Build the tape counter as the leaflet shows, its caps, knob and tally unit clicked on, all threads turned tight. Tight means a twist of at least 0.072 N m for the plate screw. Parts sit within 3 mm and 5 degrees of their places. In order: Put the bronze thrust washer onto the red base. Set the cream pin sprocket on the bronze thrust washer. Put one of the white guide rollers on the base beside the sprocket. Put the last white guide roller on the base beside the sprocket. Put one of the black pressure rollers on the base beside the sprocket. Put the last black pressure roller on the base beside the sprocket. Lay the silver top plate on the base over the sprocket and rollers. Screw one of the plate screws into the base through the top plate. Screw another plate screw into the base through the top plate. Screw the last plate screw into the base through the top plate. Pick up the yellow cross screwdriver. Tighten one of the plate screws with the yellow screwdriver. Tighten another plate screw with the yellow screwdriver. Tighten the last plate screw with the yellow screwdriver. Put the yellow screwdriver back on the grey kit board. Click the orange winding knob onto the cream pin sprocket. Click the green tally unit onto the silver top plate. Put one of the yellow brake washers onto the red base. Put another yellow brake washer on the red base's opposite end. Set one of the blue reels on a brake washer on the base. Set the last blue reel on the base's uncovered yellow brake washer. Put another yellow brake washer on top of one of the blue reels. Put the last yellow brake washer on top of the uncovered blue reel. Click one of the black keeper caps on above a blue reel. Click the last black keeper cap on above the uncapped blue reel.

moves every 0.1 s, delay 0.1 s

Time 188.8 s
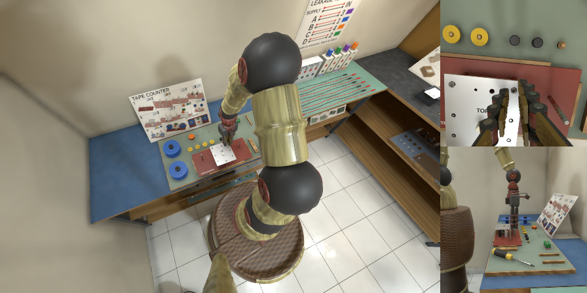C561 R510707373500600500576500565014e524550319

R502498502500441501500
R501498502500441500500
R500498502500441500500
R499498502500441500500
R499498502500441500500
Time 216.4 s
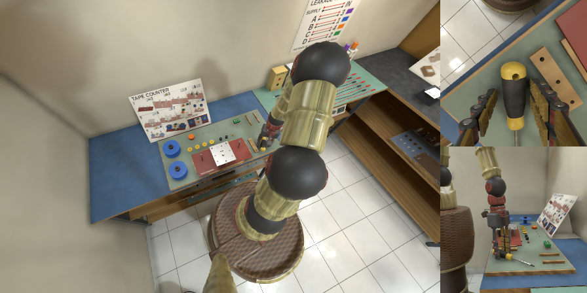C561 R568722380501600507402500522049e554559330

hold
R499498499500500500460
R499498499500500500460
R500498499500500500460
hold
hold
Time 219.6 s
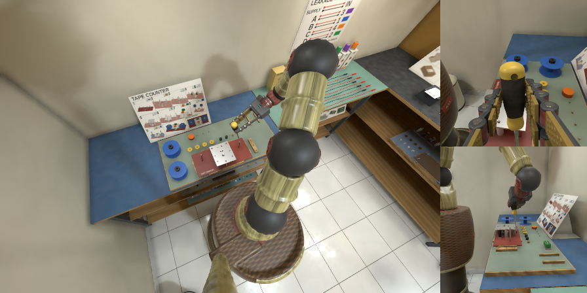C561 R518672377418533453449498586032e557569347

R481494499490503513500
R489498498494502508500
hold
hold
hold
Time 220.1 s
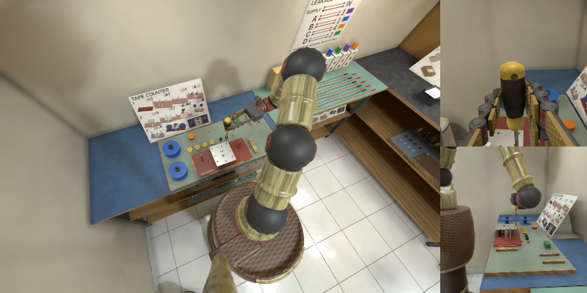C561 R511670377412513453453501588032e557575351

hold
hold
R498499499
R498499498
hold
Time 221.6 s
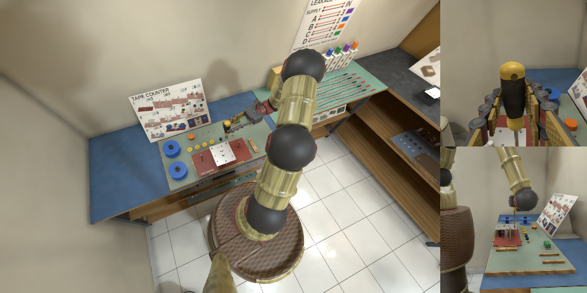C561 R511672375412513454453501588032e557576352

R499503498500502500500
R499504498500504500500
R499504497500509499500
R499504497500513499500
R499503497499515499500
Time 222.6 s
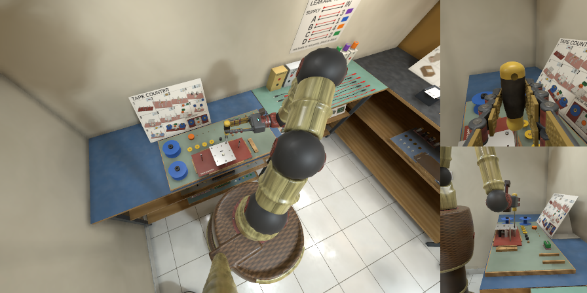C561 R511673375401512494494500600032e564569342

R499503497499516499500
R499503497498516499500
R499503497498516499500
R499503497498515499500
R499503497498509499500
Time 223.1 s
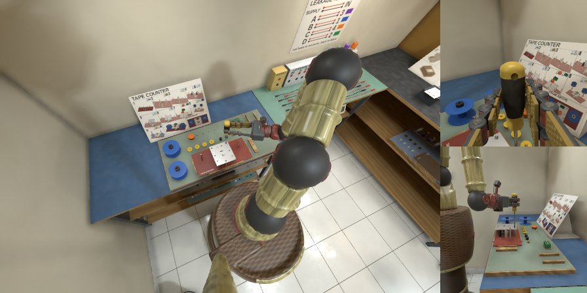C561 R511673374403511523523499597032e566565334

R499502498
R499500498498497499500
R499498498498493499500
R500495498499493499500
R500492497499496500500
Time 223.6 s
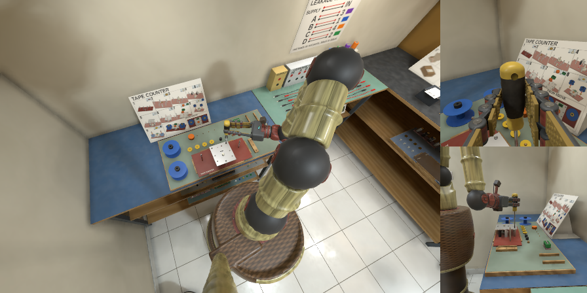C561 R511672374402513517518501598032e566564334

R503490500500498500500
R505490503
R504493503
hold
hold
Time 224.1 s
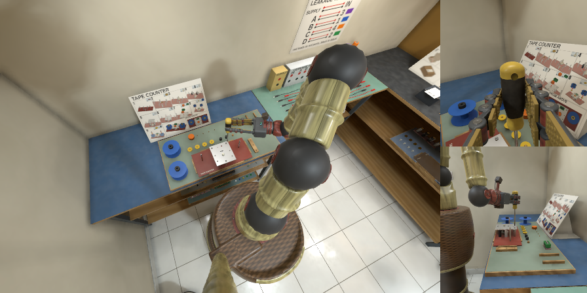C561 R512669375402513516516501599032e566562333

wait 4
R500498498
hold
hold
R500498499
hold
R497495498500498500500
R493488496500495500500
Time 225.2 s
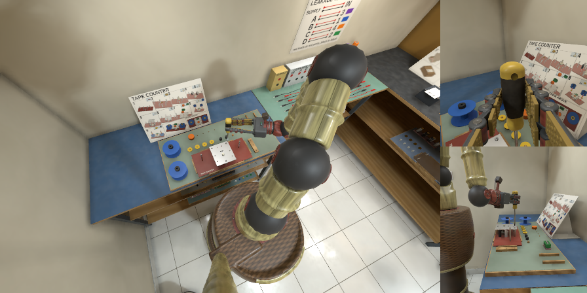C561 R512669375402513515515501599032e565562333

R487486495500490500500
R482492494500485500500
R479498494500483501500
R479499494500483501500
R480499493501483501500
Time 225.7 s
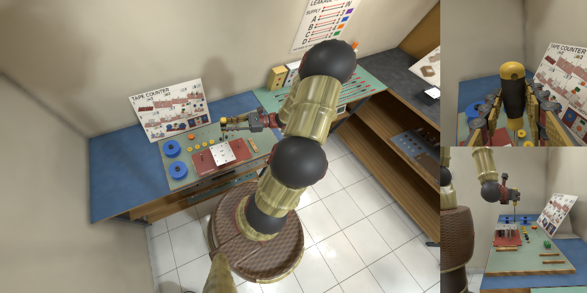C561 R504666373401512491491501600032e558563338

R480499491501483501500
R479499491500483501500
R479500493500483500500
R483504494500486500500
R488510495500490501500
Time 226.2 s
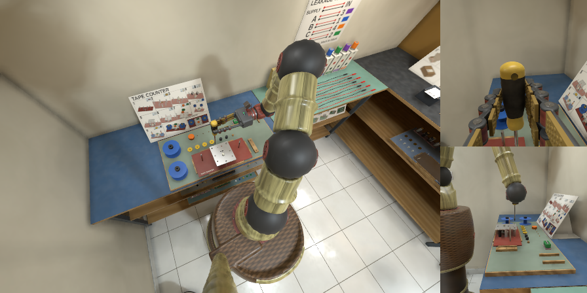C561 R493666369409512460459501591032e547568347

R494510496501495501500
R498504498
hold
hold
hold
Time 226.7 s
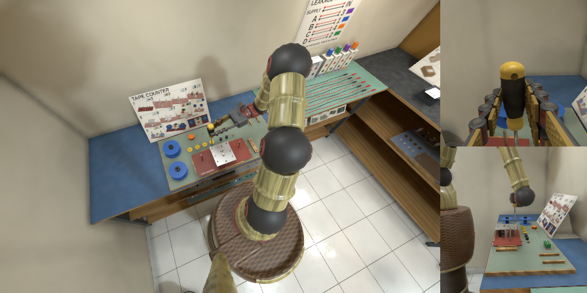C561 R491670368412512454453500589032e546571349

R500501496
R501502493
R500502493
R499502496
R498503498
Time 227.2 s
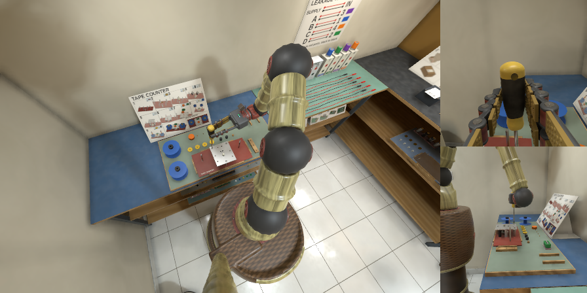C561 R491671366412511454454500589032e546571349

R498502498
R498502498
R499502498
R500502498499501500500
R500503498499504499500
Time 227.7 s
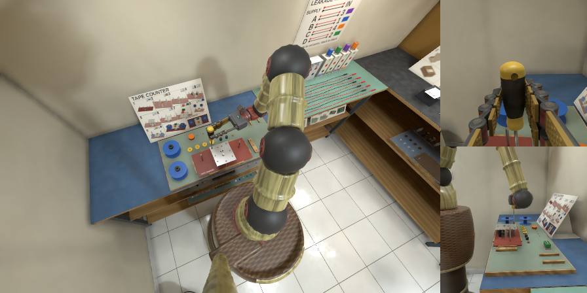C561 R490673366412511454454499589032e546572350

R499503498499508499500
R499502497500513499500
R500502496500515499500
R500502497500515499500
R499502498499514498500
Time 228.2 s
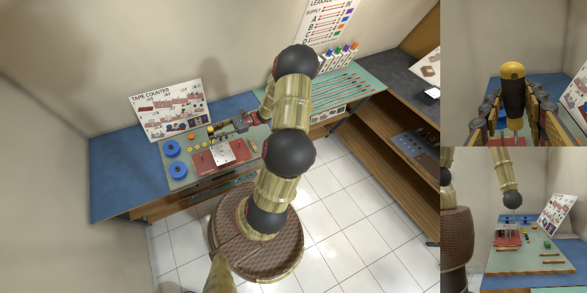C561 R491673366404511473473499596032e550569345

R499502498499514499500
R500502497499515499500
R500502497499515499500
R500502497499515499500
R499502497499515499500
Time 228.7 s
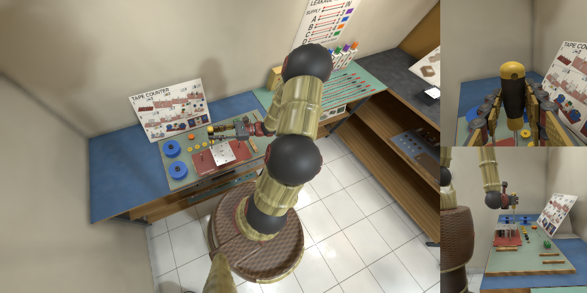C561 R490673366401510500500499600032e553565339

R499502497498515499500
R499502498498515499500
R499502497498515499500
R499502497498514499500
R499502497498509499500
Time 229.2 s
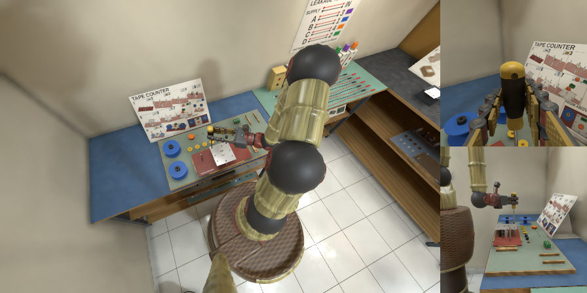C561 R490673366405510528528499596032e553563334

hold
R500500499498497499500
R500498499498493499500
R500495498499493499500
R501492497500496500500
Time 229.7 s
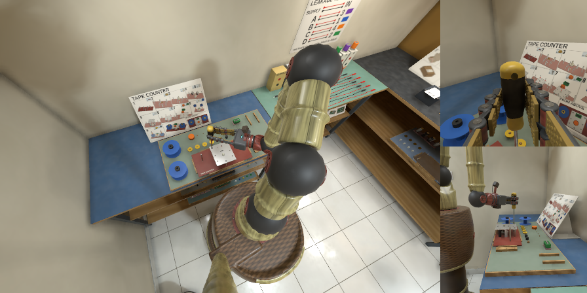C561 R490673365404511526526501597032e553562333

R503490500500498500500
R505490503
R504493503
hold
hold
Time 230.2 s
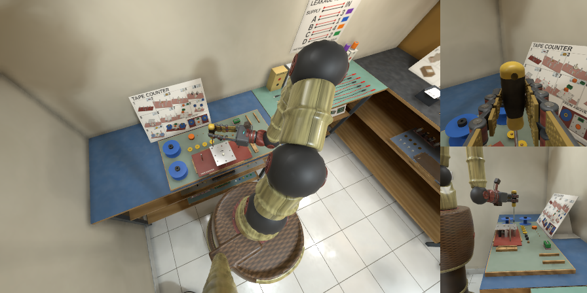C561 R492669366403512523523501597032e554559331

hold
R503491496501496500500
R507485492500492500500
R510488489500488500500
R512494486500484501500
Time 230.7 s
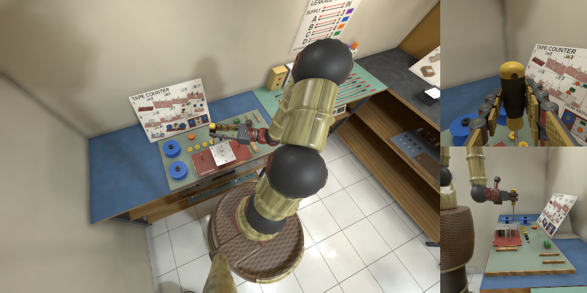C561 R494666365402512516516501599032e555557329

R513498486500482501500
R514500486500482501500
R514500484501483500500
R513499483500483500500
R513499484500482500500
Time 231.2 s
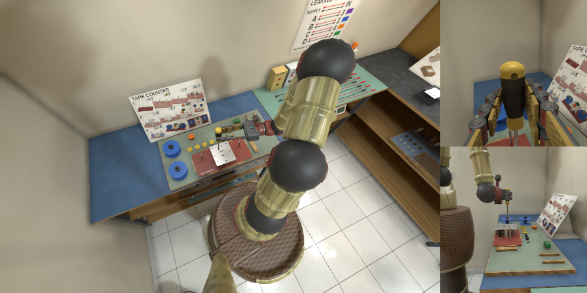C561 R502666357402512484484500599032e558560334

R513500485500482500500
R514500485500482501500
R513502485500483501500
R510507488500487500500
R506511491500492500500
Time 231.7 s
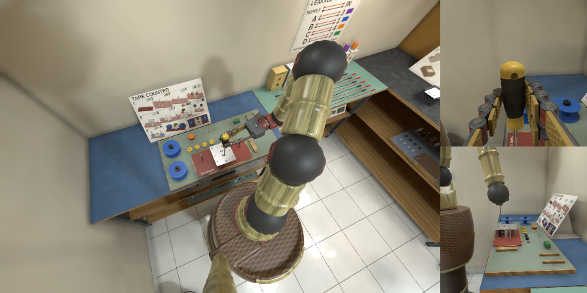C561 R510667350412511455454500589032e558565340

R503508495500496500500
hold
hold
hold
R500501495
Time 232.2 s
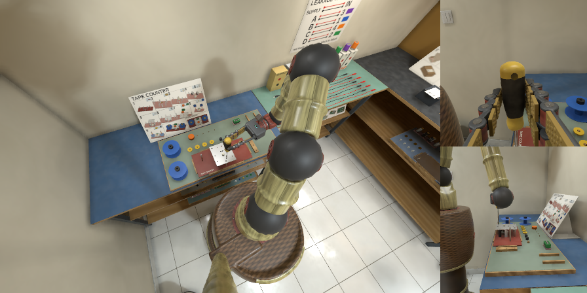C561 R511670349414512450450501586032e558567342

R501503493
R500504494
R499503496
R498502497
R498502498
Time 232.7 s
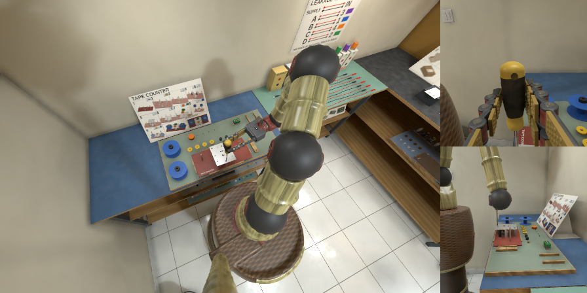C561 R511672347414511450450501586032e559568343

R499502498
R500502498
R500503498500501500500
R499503498500504499500
R499504498500509499500
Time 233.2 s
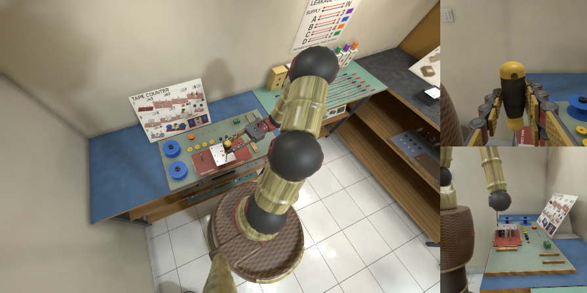C561 R511673347413511451451500587032e559569343

R499503498500513499500
R500503498500514499500
R500503498500515498500
R499503498500515498500
R499503498500515498500
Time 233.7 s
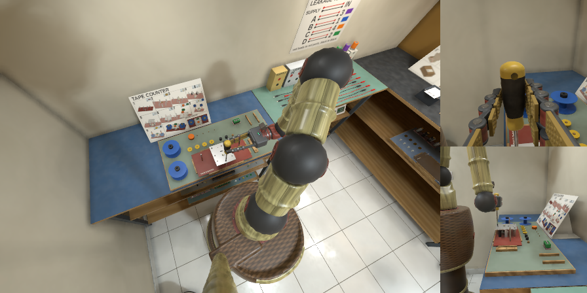C561 R511673347404510474474500597032e566566337

R499503498500515499500
R500503498499515499500
R500503498499515499500
R499503498499515498500
R499503498499515498500
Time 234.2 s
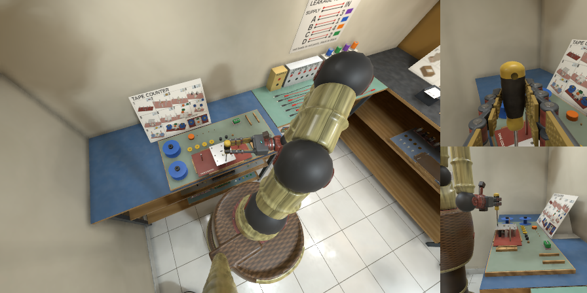C561 R511673346401510502502500600032e571564329

R499503498499515499500
R499503498499515499500
R499503498499515499500
R499503498499510499500
R500502499498503499500
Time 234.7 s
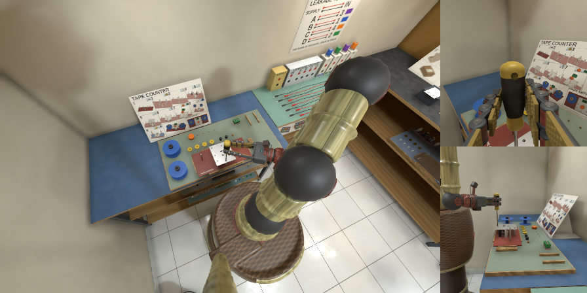C561 R510673346405510528528499596032e574563323

R500500500498497499500
R500498499499493499500
R499495498500493499500
R500492498500496499500
R503490501
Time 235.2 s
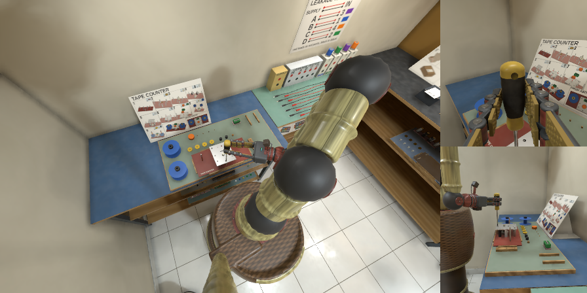C561 R511672346403511520521500598032e572561322

R505490503
R504493503
R502497501
hold
hold
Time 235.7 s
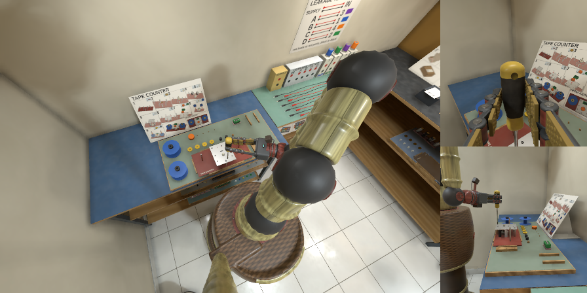C561 R512669347403511520520500598032e572559321

R506496502502494495500
R514496507503488489500
R521502511503484484500
R524511512504482482500
R525516513506481481500
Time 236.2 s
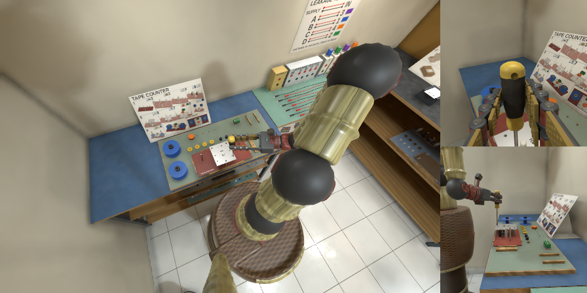C561 R519670351404528503501495600032e567553320

R525519513507481481500
R524520513508482481500
R524521513509482481500
R525521513509482481500
R525522513510482482500
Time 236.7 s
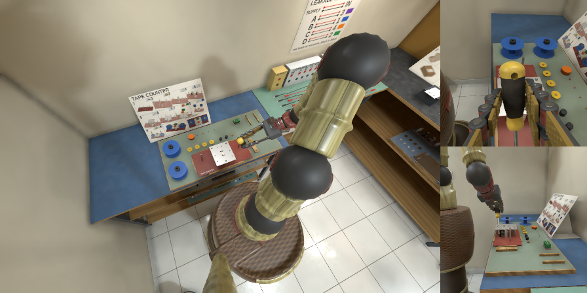C561 R533682359423560478464487592032e562552324

R525522514512481482500
R525521514512481482500
R525521513513482483500
R525521513514482484500
R524521513514481484500
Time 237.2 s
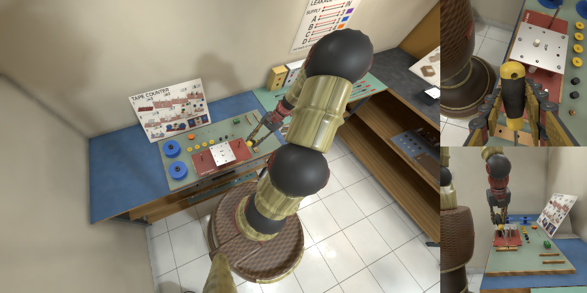C561 R547694367455585473431486571032e556552326

R524521514515481484500
R524521514515482485500
R525520513516482486500
R525522513516481487500
R523524513516482488500
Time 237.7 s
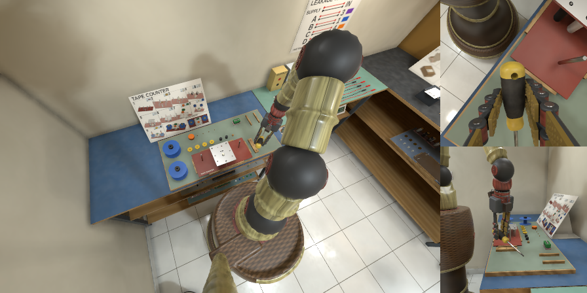C561 R561706375487599489409492540032e553553326

R517527510513486490500
R511528506509490493500
R505523502505494496500
R501514499
R499506497
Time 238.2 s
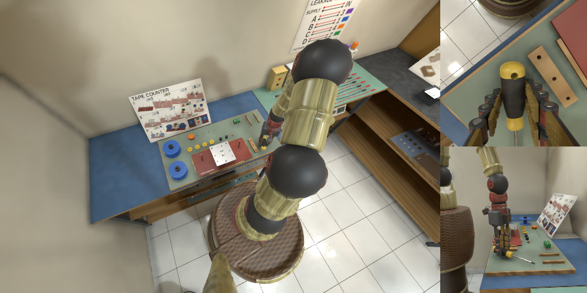C561 R568720380500600504402499520032e554559331

R500500498
hold
hold
R499499499500500500512
hold
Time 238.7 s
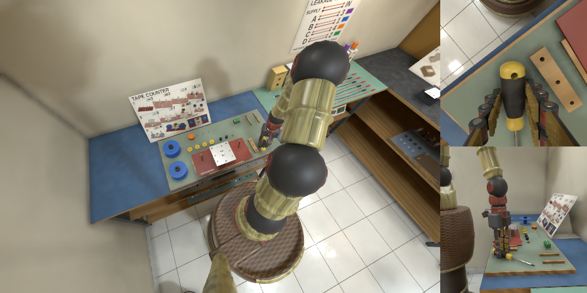C561 R568721380500600505402499520032e554560331

hold
hold
hold
hold
hold
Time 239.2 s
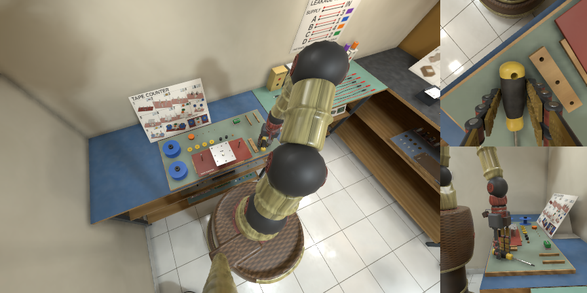C561 R568722380500600505402499520044e554560331

hold
R500496498
R500486499
R500476499500500500508
R500468499
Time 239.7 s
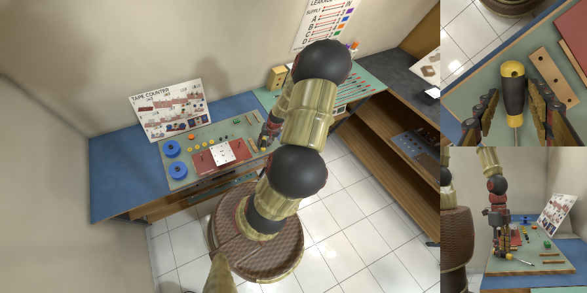C561 R568716380500600505402499520044e553556328

R498463498
R491456501500497500500
R481455502500493500500
R466466503499488500500
R452481505499483500500
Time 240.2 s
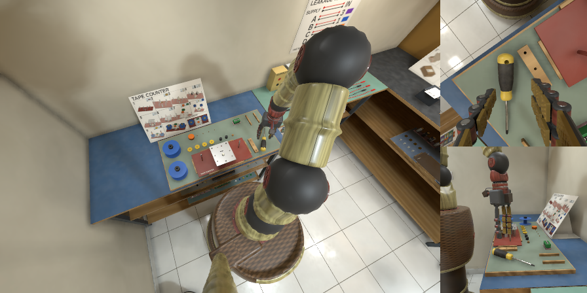C561 R560696381500600505401500510052e546545315

R446495506499480500500
R445504506499479500500
R445507505499479501500
R444507505499480501500
R444506505500480501500
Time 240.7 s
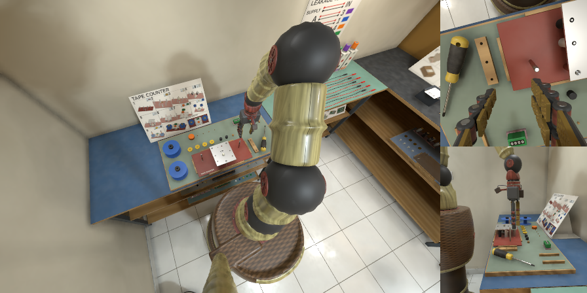C561 R530697385500600503404501473052e534546318

R444506505500479501500
R445507504499479501500
R445507506499479501500
R445507506500479501500
R444507506500480501500
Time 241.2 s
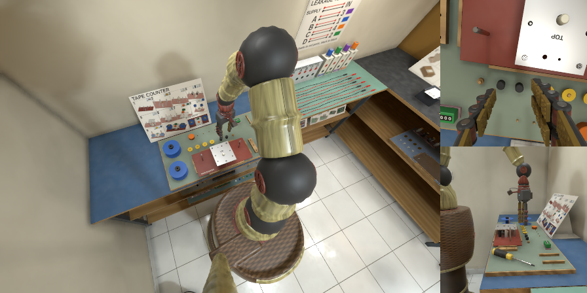C561 R501701388500600502422501438052e520550324

R444507505500480501500
R445507505500479501500
R445507506500479501500
R446508506500480501500
R447511506500480501500
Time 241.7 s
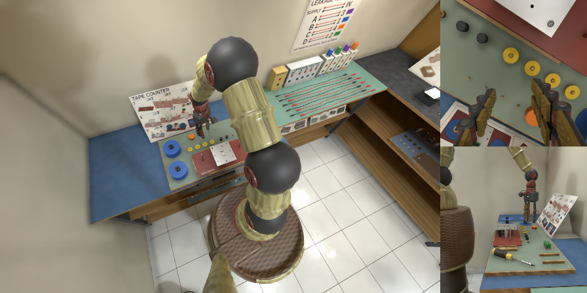C561 R471705392500600501450501413052e504558329

R451515505500481501500
R465518503500487501500
R480519502500492501500
R493512501
hold
